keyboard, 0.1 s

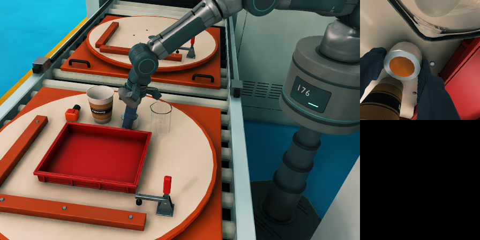R -126 653 830, -21 98 0, -1 0 -100, 59. Camera 738, 5 60 80, 100 -8 0

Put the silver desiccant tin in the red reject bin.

> d1 r16 s5 q2 x10
